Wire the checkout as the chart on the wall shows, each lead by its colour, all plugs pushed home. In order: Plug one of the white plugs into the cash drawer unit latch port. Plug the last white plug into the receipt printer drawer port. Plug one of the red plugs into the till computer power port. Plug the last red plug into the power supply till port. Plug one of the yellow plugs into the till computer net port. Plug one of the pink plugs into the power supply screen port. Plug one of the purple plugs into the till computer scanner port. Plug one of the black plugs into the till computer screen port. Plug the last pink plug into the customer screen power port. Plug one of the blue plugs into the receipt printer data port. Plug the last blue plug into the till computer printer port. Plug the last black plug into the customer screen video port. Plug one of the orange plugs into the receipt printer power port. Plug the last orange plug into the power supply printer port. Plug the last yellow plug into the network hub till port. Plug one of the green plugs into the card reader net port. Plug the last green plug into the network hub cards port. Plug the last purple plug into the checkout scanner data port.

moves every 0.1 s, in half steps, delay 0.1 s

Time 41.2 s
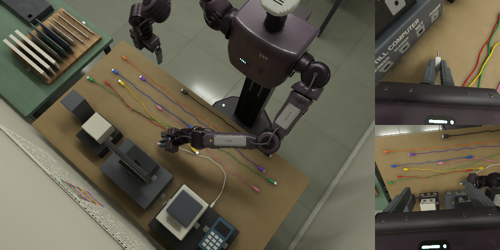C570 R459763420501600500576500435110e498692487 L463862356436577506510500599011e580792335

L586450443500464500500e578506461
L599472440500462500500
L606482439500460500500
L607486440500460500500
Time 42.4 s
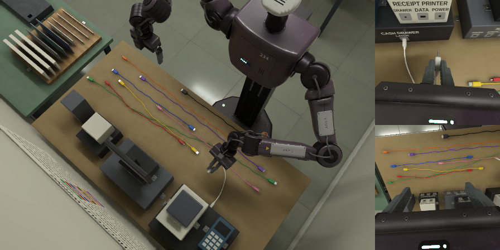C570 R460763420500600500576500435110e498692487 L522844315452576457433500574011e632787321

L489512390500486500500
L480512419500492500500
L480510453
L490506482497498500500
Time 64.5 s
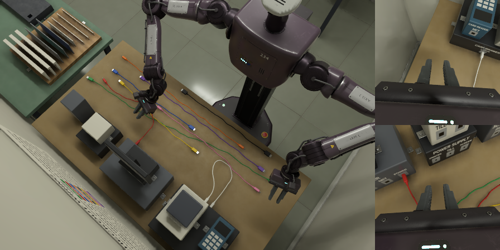C570 R432850393441576472457500590023e464767485 L583822281471576442410499543023e675747337

R459492605500558500500
R451500596501558502500
R442510585501556502500
R437520577500556500500e491514463
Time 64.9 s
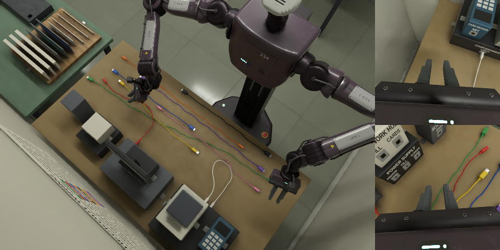C570 R421849415435576499499500600023e465766488 L583822281471576442410499543023e675747337

R434524571500558500500
R432524568501558502500
R435526568501556502500
R437526568500556500500
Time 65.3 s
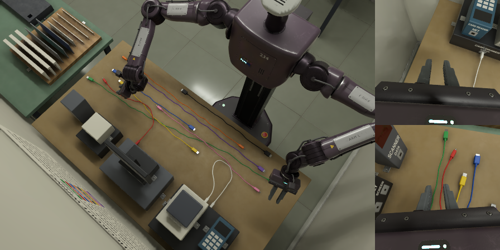C570 R406855430440575526541501591023e463770481 L583822281471576442410499543023e675747337

R440524566500554500500
R456518550500540500500
R474510531500526500500
R488504516
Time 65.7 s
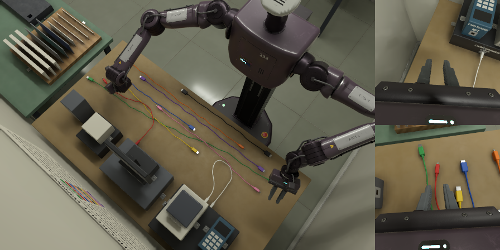C570 R394860442453576545570500572023e462775470 L583822281471576442410499543023e675747337

R498500504501504502500
R503498503
hold
R498502504
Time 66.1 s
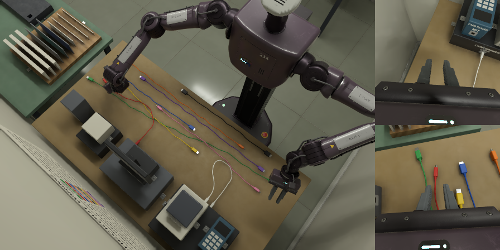C570 R393860443455575548573500569023e462776467 L583822281471576442410499543023e675747337

R479520521499506498500
R459536541499512498500
R451544551499512498500
R453544547496512498500
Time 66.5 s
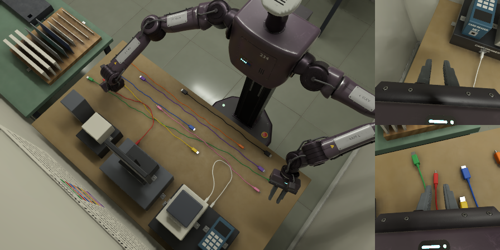C570 R387866449458576550577500564023e462777465 L583822281471576442410499543023e675747337

R473534529
R494522508
R503514500
R504508502
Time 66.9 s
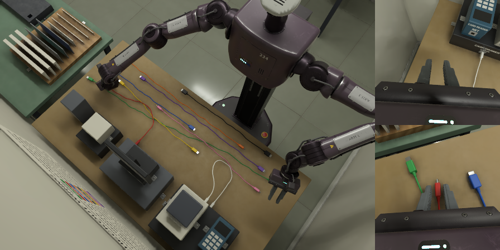C570 R381873454461577551579500561023e463781457 L583822281471576442410499543023e675747337

hold
hold
R501498502500500500477
hold
hold
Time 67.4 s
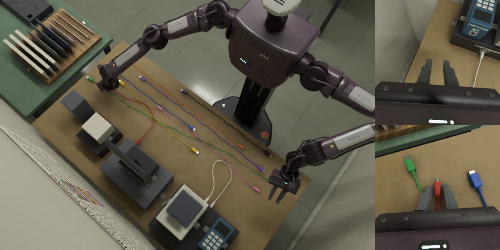C570 R381874454461577550579500561023e464782456 L583822281471576442410499543023e675747337

hold
R504498502
hold
hold
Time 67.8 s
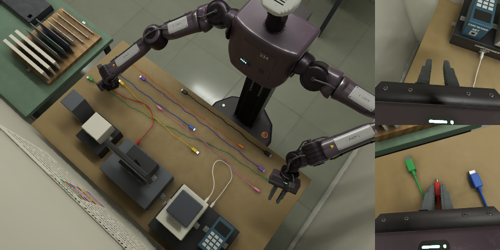C570 R381874454461577550579500561011e464782456 L583822281471576442410499543023e675747337

hold
hold
hold
R504498499
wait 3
R498468489500488500500
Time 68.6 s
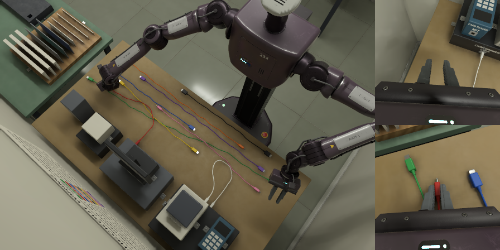C570 R381874454461577551579500561011e464782456 L583822281471576442410499543023e675747337

R495440473501474502500
R498434462501462502500
R509444450500450500500
R521462445500446500500
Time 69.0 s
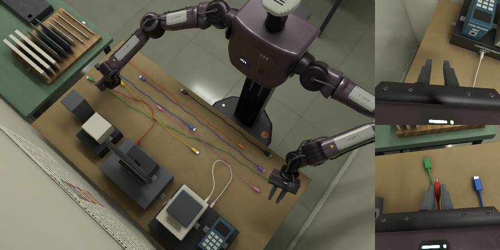C570 R381863446450576541563500578011e462776467 L583822281471576442410499543023e675747337

R531480441500444500500
R535492440499444498500
R536496441499444498500
R538498443498444501500
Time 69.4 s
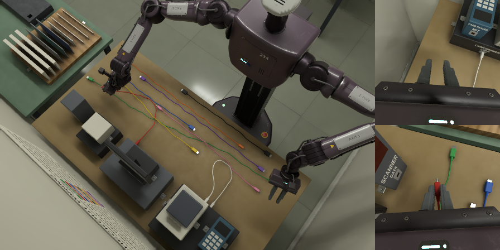C570 R388859433438577516525500597011e463769481 L583822281471576442410499543023e675747337

R539498442498444501500
R539498442500444500500
R541498440499444498500
R542498442499444498500
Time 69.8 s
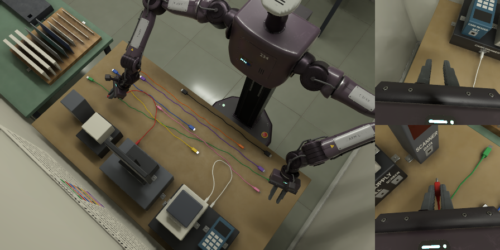C570 R396859420437577489482499598011e465765489 L583822281471576442410499543023e675747337

R542498442498444501500
R541500440498444501500
R537504439500446500500
R523524432499452498500e487514467
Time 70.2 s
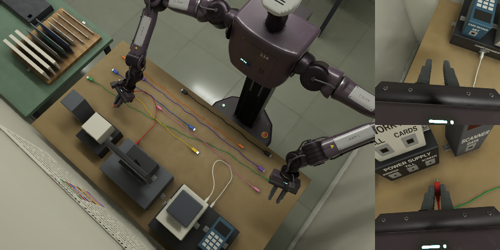C570 R405859407447576463442500582011e466763492 L583822281471576442410499543023e675747337

R505542429499460498500
R489542445500476500500
R485534468
R489516488
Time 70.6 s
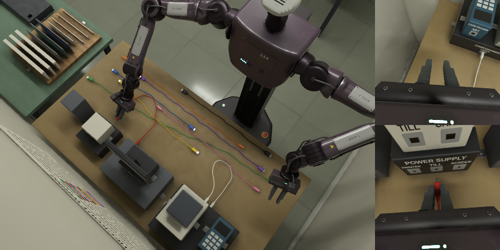C570 R405868393458577451424500565011e463768483 L583822281471576442410499543023e675747337

hold
hold
R503498503
hold
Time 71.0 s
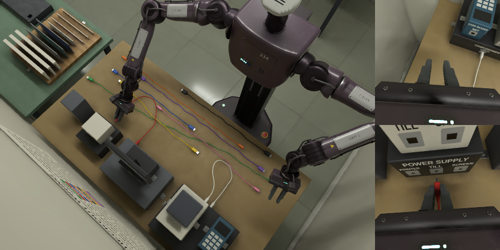C570 R405869393458576451424500565011e463770481 L583822281471576442410499543023e675747337

hold
R500500500
R500500500
hold
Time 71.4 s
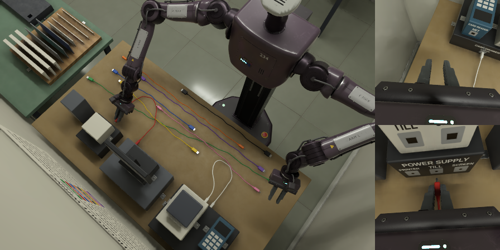C570 R404869392458577451424500566011e463770480 L583822281471576442410499543023e675747337

hold
R501498502
hold
R500498500
R497496497
R495496494
R493496492
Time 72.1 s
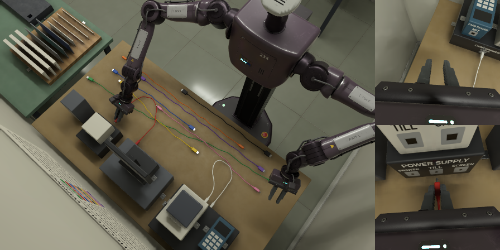C570 R404869392458577451424500566011e463770480 L583822281471576442410499543023e675747337

R493498492
R495498494
R495498494
R493498495
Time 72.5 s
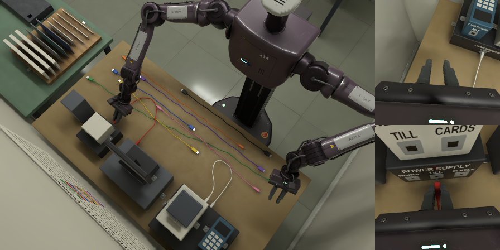C570 R402869390458577451424500565011e462771478 L583822281471576442410499543023e675747337

R495498494
R493496492
R492496491
R488496489
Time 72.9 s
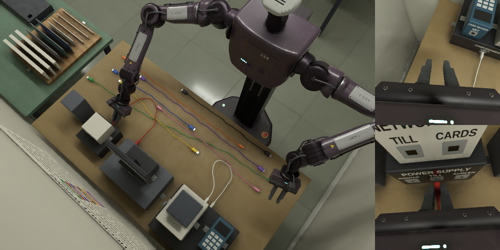C570 R401869389458577452424500565011e462771476 L583822281471576442410499543023e675747337

R487496488
R485496486
R483496483
R480496480
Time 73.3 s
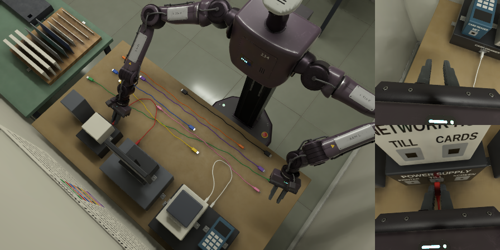C570 R401869388459578452424500565011e462772474 L584822281471576442410499544023e675747337

R500500500500500500500
R500498500497500503500
hold
hold
